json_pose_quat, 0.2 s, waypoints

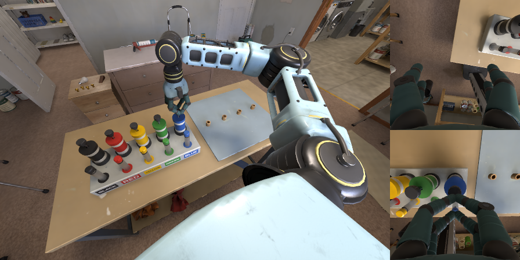R 472 -216 229, 0 -1 -100, -17 -98 1, 0, tips 18 -4 130, 19 6 130, -19 5 130, -19 -5 131. L 443 361 323, 0 0 -100, 0 -100 0, 112, tips 19 66 131, 19 -66 131, -19 -66 131, -19 66 131. Base. Head -35 52. Camera 115 -43 591, 50 -36 -79, -58 -81 0
{"right": {"position": [0.472, -0.216, 0.229], "rotation": [0.005, 0.996, -0.087, 0.002], "gripper": 0.000, "thumb": [0.018, -0.004, 0.130], "index": [0.019, 0.006, 0.130], "middle": [-0.019, 0.005, 0.130], "ring": [-0.019, -0.005, 0.131]}, "left": {"position": [0.443, 0.361, 0.323], "rotation": [0.000, 1.000, 0.000, -0.001], "gripper": 0.112, "thumb": [0.019, 0.066, 0.131], "index": [0.019, -0.066, 0.131], "middle": [-0.019, -0.066, 0.131], "ring": [-0.019, 0.066, 0.131]}, "base": [0.000, 0.000, 0.000], "head": [-0.619, 0.906]}

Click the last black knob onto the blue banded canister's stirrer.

{"right": {"position": [0.447, -0.262, 0.289], "rotation": [0.005, 0.996, -0.086, 0.005], "gripper": 0.069, "thumb": [0.018, -0.043, 0.131], "index": [0.019, 0.043, 0.131], "middle": [-0.019, 0.043, 0.131], "ring": [-0.019, -0.043, 0.131]}, "left": {"position": [0.442, 0.362, 0.323]}, "base": [0.000, 0.000, -0.001], "head": [-0.613, 0.904]}
